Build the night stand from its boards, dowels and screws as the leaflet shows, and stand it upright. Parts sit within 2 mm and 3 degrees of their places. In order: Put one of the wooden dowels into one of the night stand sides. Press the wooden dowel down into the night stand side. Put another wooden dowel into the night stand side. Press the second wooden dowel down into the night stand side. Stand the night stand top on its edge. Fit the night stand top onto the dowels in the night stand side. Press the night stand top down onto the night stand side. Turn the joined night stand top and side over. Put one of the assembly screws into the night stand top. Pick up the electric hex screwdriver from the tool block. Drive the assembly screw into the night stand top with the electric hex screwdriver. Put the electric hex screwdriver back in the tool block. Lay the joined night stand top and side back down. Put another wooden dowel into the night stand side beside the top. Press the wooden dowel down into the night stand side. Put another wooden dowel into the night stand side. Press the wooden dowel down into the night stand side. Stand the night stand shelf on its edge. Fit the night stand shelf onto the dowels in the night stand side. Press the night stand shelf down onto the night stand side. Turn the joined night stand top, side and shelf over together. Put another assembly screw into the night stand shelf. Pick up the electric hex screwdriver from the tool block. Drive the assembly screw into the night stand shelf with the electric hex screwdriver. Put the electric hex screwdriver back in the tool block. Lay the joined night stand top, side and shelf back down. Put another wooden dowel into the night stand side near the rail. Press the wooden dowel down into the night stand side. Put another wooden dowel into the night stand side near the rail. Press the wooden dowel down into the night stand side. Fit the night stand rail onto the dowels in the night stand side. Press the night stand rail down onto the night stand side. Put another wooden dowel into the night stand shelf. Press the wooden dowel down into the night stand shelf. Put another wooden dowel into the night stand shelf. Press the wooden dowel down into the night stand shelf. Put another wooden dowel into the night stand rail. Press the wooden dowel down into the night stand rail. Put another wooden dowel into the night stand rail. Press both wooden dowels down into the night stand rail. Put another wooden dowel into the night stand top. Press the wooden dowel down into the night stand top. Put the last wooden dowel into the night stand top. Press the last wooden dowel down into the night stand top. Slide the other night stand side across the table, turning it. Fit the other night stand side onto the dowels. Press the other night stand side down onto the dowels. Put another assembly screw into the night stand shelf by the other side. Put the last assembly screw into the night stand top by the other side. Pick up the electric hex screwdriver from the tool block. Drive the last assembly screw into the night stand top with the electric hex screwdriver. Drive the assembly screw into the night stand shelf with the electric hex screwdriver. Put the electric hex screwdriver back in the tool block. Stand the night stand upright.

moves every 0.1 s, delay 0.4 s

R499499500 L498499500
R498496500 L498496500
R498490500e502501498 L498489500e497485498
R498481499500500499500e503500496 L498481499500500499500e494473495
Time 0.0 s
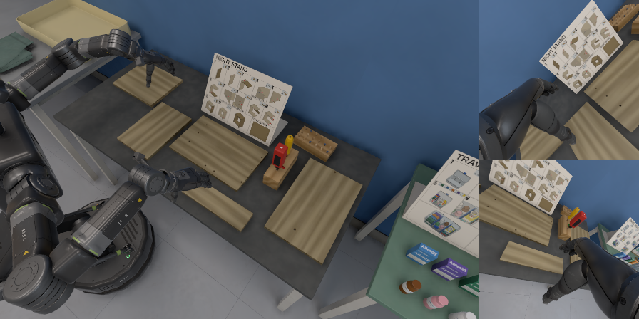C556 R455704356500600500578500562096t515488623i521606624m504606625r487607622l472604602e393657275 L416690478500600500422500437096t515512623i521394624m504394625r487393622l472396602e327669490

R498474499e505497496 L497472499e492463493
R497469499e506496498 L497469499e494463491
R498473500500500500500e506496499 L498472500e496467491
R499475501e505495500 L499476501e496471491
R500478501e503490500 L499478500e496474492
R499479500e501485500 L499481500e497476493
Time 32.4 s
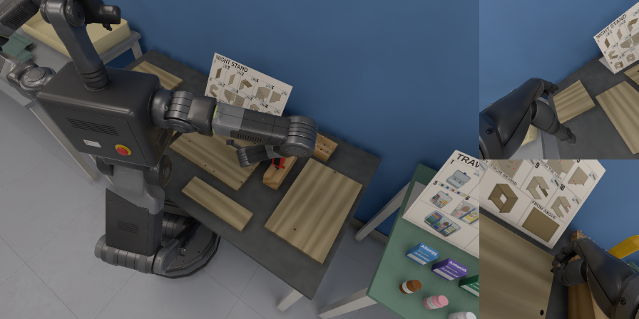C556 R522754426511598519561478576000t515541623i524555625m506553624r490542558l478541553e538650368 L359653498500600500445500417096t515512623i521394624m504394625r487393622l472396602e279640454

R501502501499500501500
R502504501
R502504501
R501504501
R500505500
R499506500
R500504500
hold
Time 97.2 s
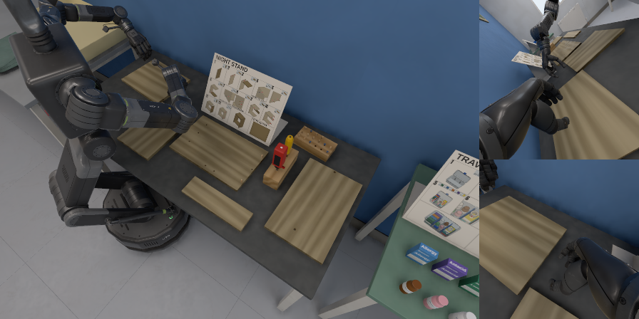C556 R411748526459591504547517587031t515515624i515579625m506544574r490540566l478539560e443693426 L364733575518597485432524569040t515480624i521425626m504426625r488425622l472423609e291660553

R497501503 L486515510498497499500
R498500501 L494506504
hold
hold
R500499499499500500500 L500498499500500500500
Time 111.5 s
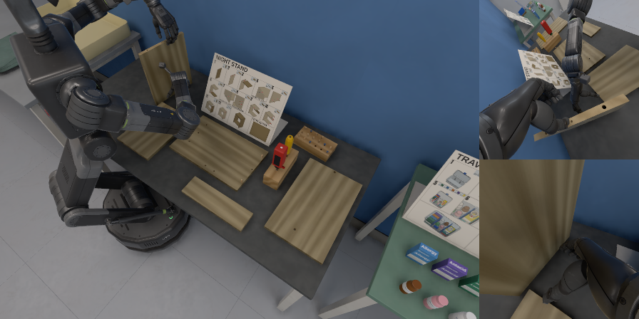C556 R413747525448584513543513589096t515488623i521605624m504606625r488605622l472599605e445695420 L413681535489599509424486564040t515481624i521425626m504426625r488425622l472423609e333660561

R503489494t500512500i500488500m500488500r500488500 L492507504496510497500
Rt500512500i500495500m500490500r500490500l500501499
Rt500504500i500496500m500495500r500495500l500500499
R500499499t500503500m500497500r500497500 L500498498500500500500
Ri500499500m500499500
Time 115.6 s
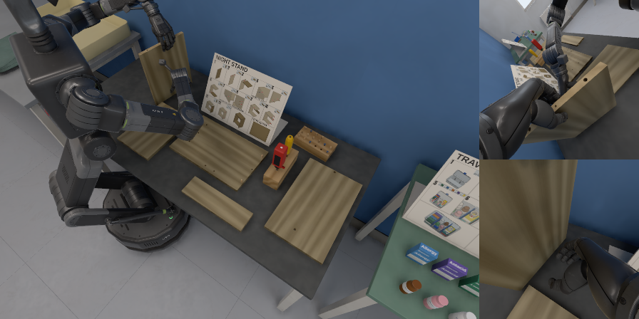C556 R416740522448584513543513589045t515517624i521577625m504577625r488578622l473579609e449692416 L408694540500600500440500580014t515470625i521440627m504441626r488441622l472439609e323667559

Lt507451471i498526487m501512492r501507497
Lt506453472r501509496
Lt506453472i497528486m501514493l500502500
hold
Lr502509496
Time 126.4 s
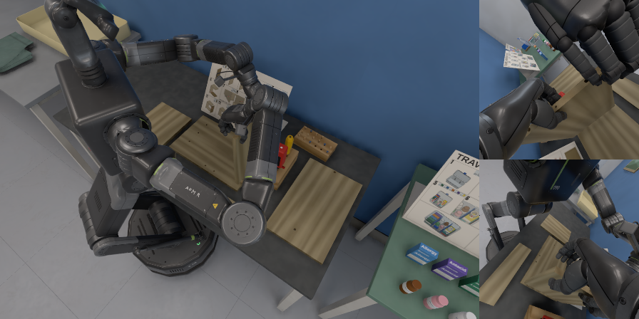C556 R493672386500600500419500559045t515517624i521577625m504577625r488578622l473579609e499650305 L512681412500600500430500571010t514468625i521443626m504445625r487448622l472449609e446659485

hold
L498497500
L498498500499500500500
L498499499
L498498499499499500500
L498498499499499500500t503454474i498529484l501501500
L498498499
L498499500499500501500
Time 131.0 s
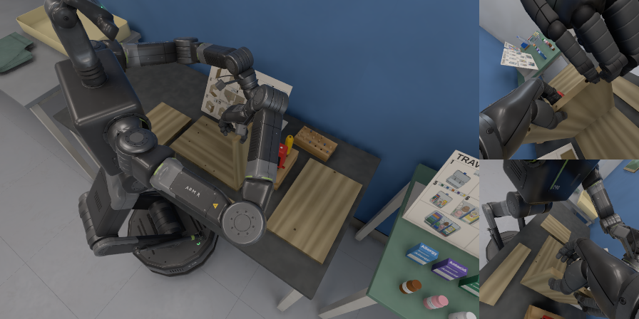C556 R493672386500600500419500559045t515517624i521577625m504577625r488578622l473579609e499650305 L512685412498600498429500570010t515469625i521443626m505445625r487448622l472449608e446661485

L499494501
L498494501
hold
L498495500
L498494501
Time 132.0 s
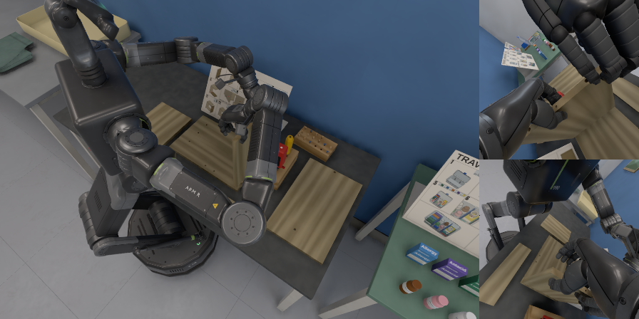C556 R493672386500600500419500559045t515517624i521577625m504577625r488578622l473579609e499650305 L512684412498600498429500570010t515469625i521443626m505445625r487448622l472449608e446661485

hold
L498498500
L498500500499500500500
L498502500
L499502501
L499502501
L498502501
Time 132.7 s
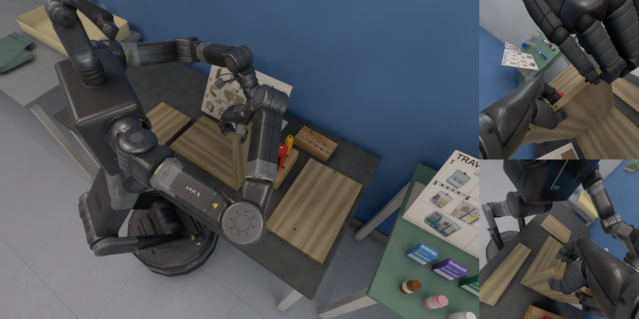C556 R493672386500600500419500559045t515517624i521577625m504577625r488578622l473579609e499650305 L512684412498600498429500570010t515469625i521443626m505445625r487448622l472449608e446661485

L498503500
L498504500
Li498531482r502509496l501500500
hold
hold
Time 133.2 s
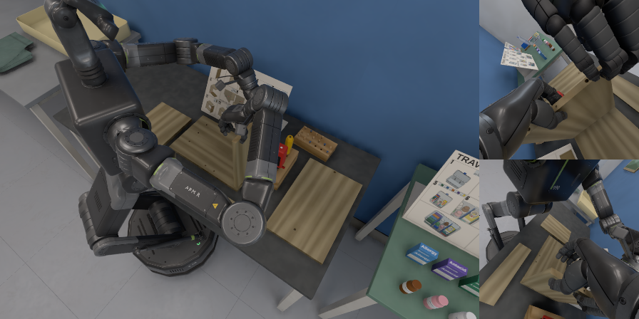C556 R493672386500600500419500559045t515517624i521577625m504577625r488578622l473579609e499650305 L512686412499600497429501570010t515469625i521443626m505445625r487448622l472449608e445662485

L498505501t501474491i499517493m500506498r501505498
Lt501500500i501500500m500501500r499500500l499500500
Lt500501500i501499500m500499500r500499500l499499500
Lt500501500i501498500m500498500r500498500l500498500
Lt500501500i500498500m500498500r500498500l500497500
Lt500502500i500498500m500497500r500497500l500497500
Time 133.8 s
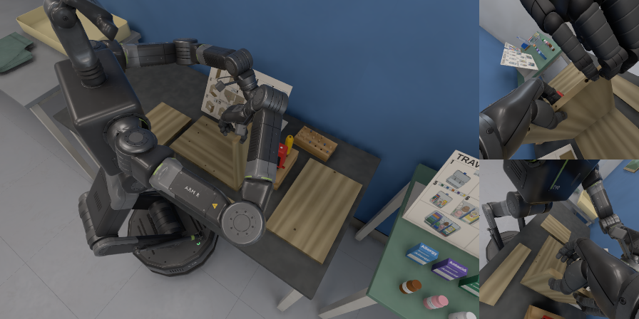C556 R493672386500600500419500559045t515517624i521577625m504577625r488578622l473579609e499650305 L512687411499600497429501570010t515469625i520443626m505445625r487448622l473449608e445663485

Lt500505499i500492499m500491499r500491499l499487500
Lt500508499i500486499m500486499r501488499l500482501
Lt500511500i500481499m500484500r501485500l499483501
Lt500508500i500489500r501487501l500486500
Li500497500r500490500
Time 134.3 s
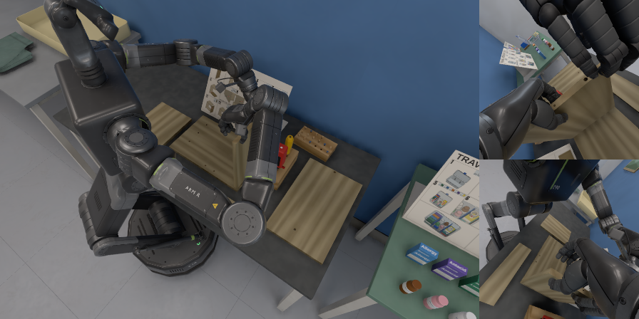C556 R493672386500600500419500559045t515517624i521577625m504577625r488578622l473579609e499650305 L512688412498600497429501570016t515472625i521439626m505442626r487444622l473446608e445663485

Ll501495500
hold
Lr500499500
hold
hold
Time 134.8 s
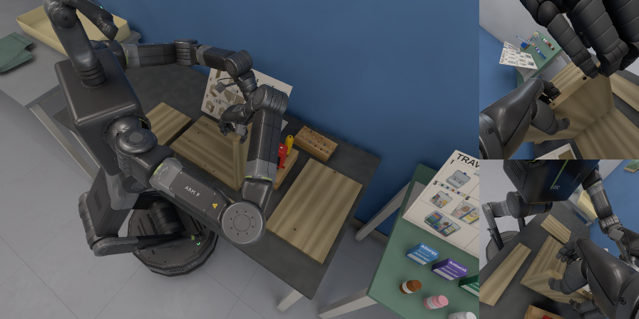C556 R493672386500600500419500559045t515517624i521577625m504577625r488578622l473579609e499650305 L512688412498600497429501570045t515483624i521422625m505424626r488425622l472423609e445663485

R499503501 L501499504500499500500
R499509501 L504499509501498500500
R498516500 L508499514501496499500
R498519500 L510498517501494499500
R499521501 L512498519501493499500
R500522503 L512499519501494500500e499494504
R502523505 L511503518501494500500
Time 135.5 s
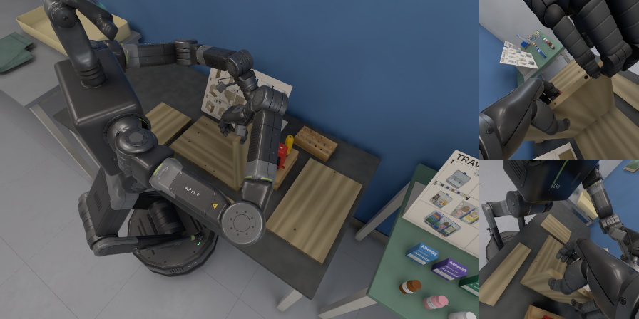C556 R493673386500600500419500559045t515517624i521577625m504577625r488578622l473579609e499650305 L512688413498600497428500569046t515484624i521423625m505423626r487423621l472421609e445663485

R504522509 L510507516501495499500
R507521512 L506513512501496499500
R508520513 L503518507
R506521511e504505508 L500521503501499500500
R504522508 L499520501
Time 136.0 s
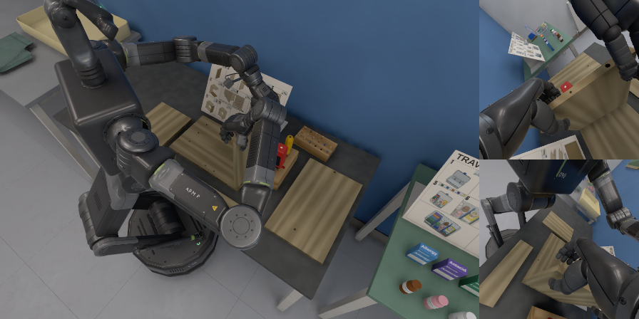C556 R493684387500600500419500559045t515517624i521577625m504577625r488578622l473579609e498653304 L519688421499600499422500562046t515484624i521423625m505423626r487423621l472421609e444661487

R501520504 L498517500
R499515501 L499512500
R498511500 L498510500
R499510500 L498510500
R499510501 L498512500
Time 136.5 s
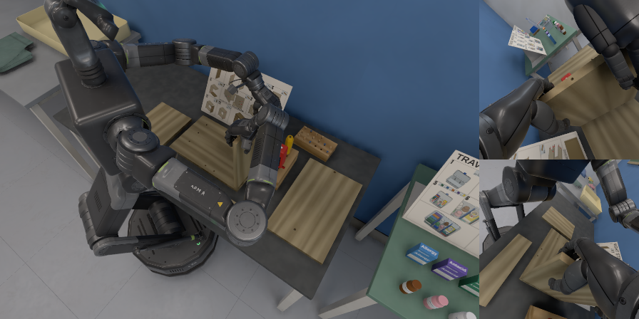C556 R497695392500600500419500559045t515517624i521577625m504577625r488578622l473579609e500657308 L521697425499600500419499559046t515484624i521423625m505423626r487423621l472421609e443665488

R499510501 L498514501
R500512500 L497517501
R500514499 L497520501
R500519499 L497525502
R501524499 L497531502
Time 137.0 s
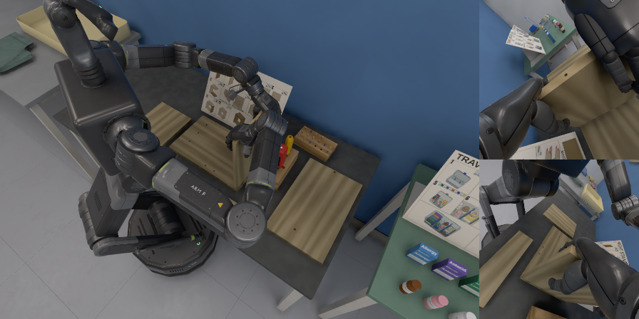C556 R497701392500600500419500559045t515517624i521577625m504577625r488578622l473579609e499659308 L521701424500600501419500559046t515484624i521423625m505423626r487423621l472421609e442668487

R501527499 L497535503
R502528498 L496536504
R503527497 L496535504
R504501501500500501500 L504502501500500501500
hold
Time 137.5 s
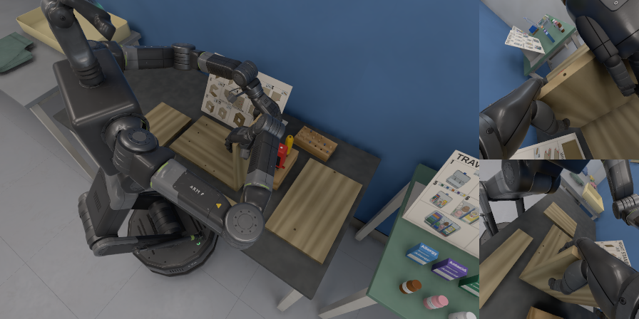C556 R496705393502600502419500558045t515517624i521577625m504577625r488578622l472579609e499660307 L521704424502600501420501560046t515484624i521423625m505423626r487423621l472421610e442670486

R504502501500500501500
hold
hold
R500504498497500503500 L493505504497499501500
R501505495496500504500 L491505505497499502500
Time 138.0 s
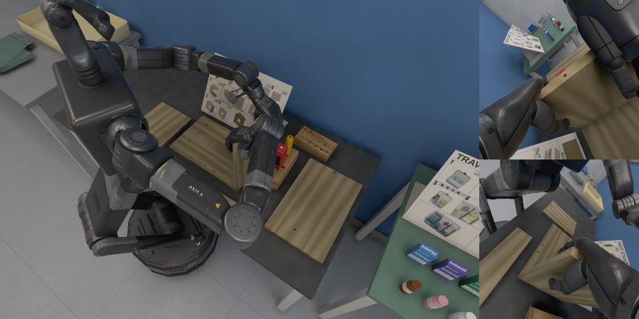C556 R497705393502600503419500559045t515517624i521577625m504577625r488578622l472579609e498661307 L523705424501600502420500560046t515484624i521423625m505423626r487423621l472421609e443669485

R502500495 L491500505
R501494497 L494495504
R501491498 L496492503
R500490499 L498491502
hold
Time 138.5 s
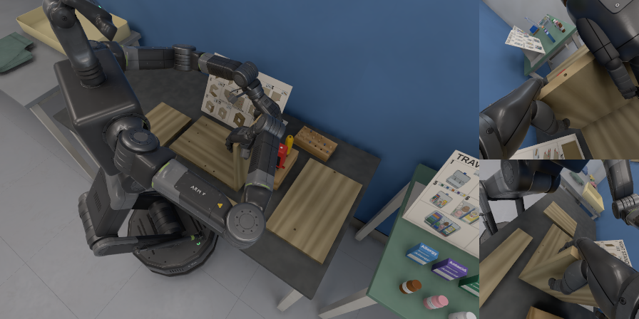C556 R497705393501600501419501558045t515517624i521577625m504577625r488578622l473579609e499661308 L522705424501600500419501559046t515484624i521423625m505423626r487423621l472421609e442670486

R498497501 L498497500
R498503501 L498503500
R499507501 L499507500499500500500
R499510500 L499510500
R499511500 L499511500
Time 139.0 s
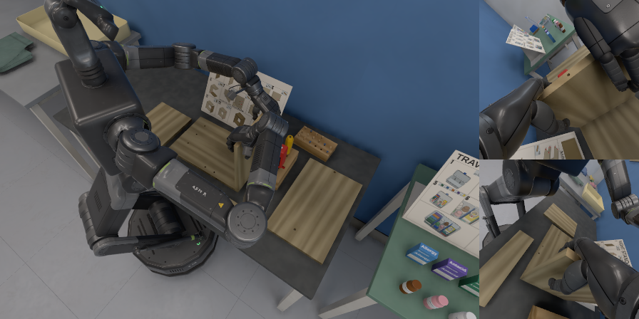C556 R497702392500600499419500559045t515517624i521577625m504577625r488578622l473579609e499660308 L521702425500600500419500559046t515484624i521423625m505423626r487423621l472421609e441669488

R498516500499500500500 L498517501
R499522499 L498524501
R500529498 L497532502
R502535496 L497538502
R502536495 L497539503
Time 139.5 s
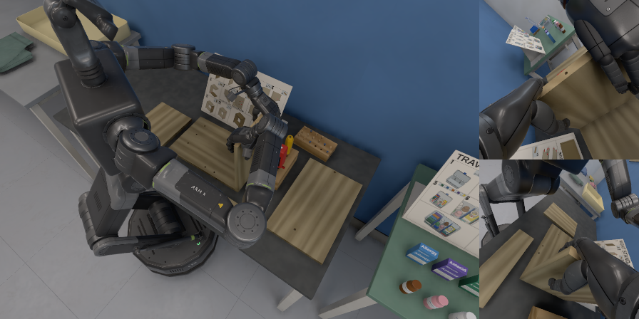C556 R497704392500600500419500559045t515517624i521577625m504577625r488578622l472579609e499661308 L521704424501600499419502559046t515484624i521423625m505423626r487423621l472421609e441671488

R505502501500500501500 L505502501500500501500
R505501501
L504503501
hold
R498503500
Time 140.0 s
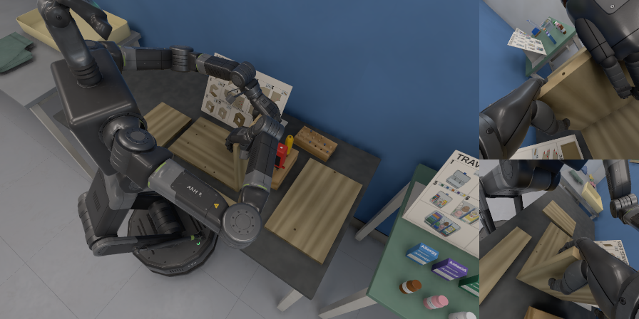C556 R496706394503600504419500559045t515517624i521577625m504577625r488578622l472579609e498662308 L521705424504600499419504559046t515484624i521423625m505423626r487423621l471421610e441672486

hold
Rt500501500
R500503499499500501500
R500503500
Rt501500500
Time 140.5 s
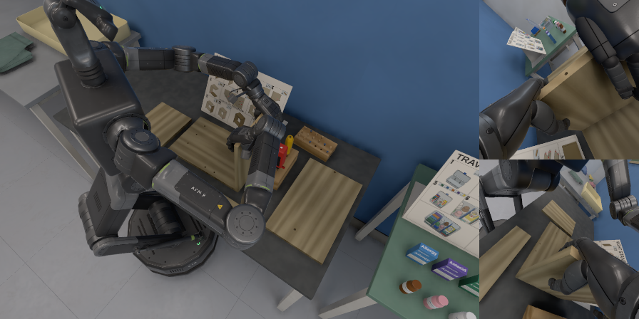C556 R498705394503600504419500559045t515516624i521577625m504577625r488578622l473579609e498662307 L522705424503600499419503559046t515484624i521423625m505423626r487423621l472421609e441672486

hold
hold
R500497499 L498493502t500503500i500497500m499496500r500496500l500496500
R499489499498500502500 L497482502t500505500i500495500m499494500r500494500l500495500
R499479499 L497467502m500495500
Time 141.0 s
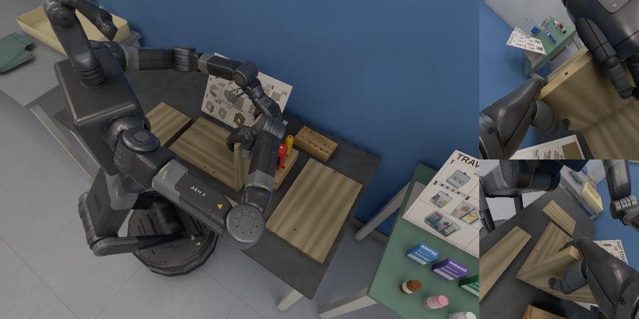C556 R498705394503600504419500559045t515517624i521577625m504577625r488578622l473579609e498662308 L522705424503600499420503559046t515484624i521423625m505423626r487423621l472421609e441671486

R498471499498500501500t499500500 L496457501500500501500r500498500
R497468498498500501500 L495452501l500499500
R497467498e504487503 L492451501e506470502
R498468498498500501500 L485458506503500499500
R498467499498500501500 L476465512507500497500
R498469499 L466475517512501494500
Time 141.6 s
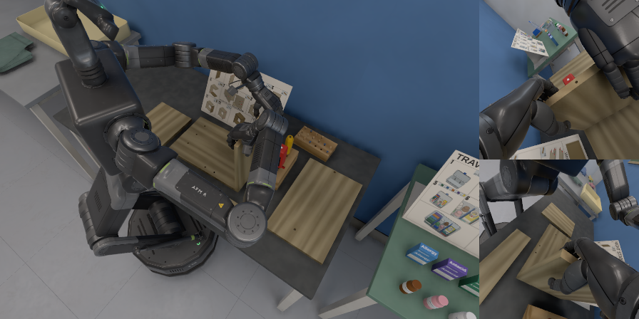C556 R498699393501600502419500559045t516517624i521577625m504577625r488578622l473579609e499660308 L522695425502600499419502559055t515488624i521418625m504418626r487417621l472416609e443667487

R498470499499500501500 L461481519514502492500
R498473499499500501500 L460486519515502492500
R499476500 L463489518514501493500
R499482500 L472492513510501495500
R500487501 L481495509507501497500
